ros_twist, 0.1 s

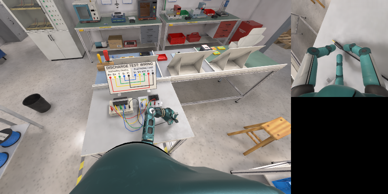R 401 -317 37, -3 -54 -84, 4 84 -54, 25, tips 0 -21 152, 18 11 152, -18 11 152. Base. Camera 102 -19 791, 59 -15 -79, -25 -97 0

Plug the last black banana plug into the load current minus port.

twist: {linear: {x: -0.001, y: -0.014, z: -0.063}, angular: {x: 0.00, y: 0.00, z: 0.00}}
gripper: {position: 0.025}
thumb: {thumb_x: 0.000, thumb_y: 0.000, thumb_z: 0.000}
index: {index_x: 0.000, index_y: 0.000, index_z: 0.000}
middle: {middle_x: 0.000, middle_y: 0.000, middle_z: 0.000}
cmd_vel: {linear: {x: 0.000, y: 0.000}, angular: {z: 0.00}}
